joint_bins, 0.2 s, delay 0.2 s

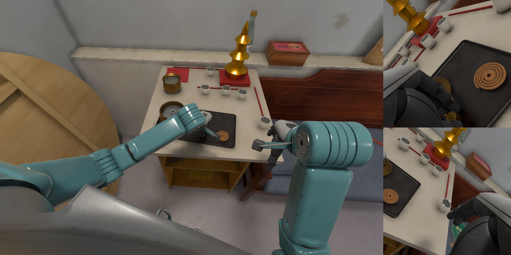R joints 19 -7 -25 132 -16 -115 15, 397 -102 191, 0 0 -100, 100 0 0, 96, tips 15 -12 123, 21 106 124, 4 106 125. L joints 28 17 -40 99 5 -79 42, 495 119 40, 0 0 -100, -100 0 0, 10, tips 15 -33 124, 24 -56 126, 6 -59 125. Torso joints 423. Base. Camera 105 26 587, 57 21 -79, 35 -94 0

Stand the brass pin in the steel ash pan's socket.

128 128 128 128 128 129 128 255 128 128 128 128 128 128 128 128 128 137 141 140 140 147 115 120 0 128 128 128 128 128 128 128 128 128 129 128 128 128
